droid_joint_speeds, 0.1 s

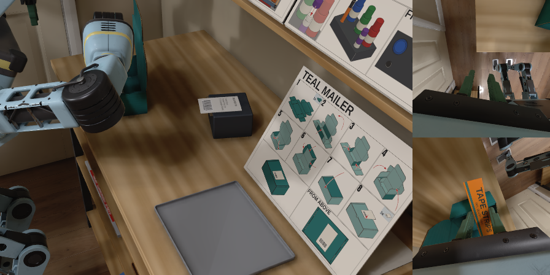R joints 148 50 -97 122 -63 72 0, 422 -132 960, 0 36 -93, -94 31 12, 34. L joints 155 80 -89 135 -63 108 -136, 327 341 983, 1 0 -100, -25 -97 0, 30. Torso joints 305. Base. Camera 108 -1347 1667, 37 72 -59, 89 -45 0

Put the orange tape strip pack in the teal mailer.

[0.00, -1.02, -0.05, -0.58, -0.15, 0.21, 0.26, 0.75, 0.00, 0.00, 0.00, 0.00, 0.00, 0.00, 0.00, 0.73, 0.000, 0.000, 0.000, 0.00]
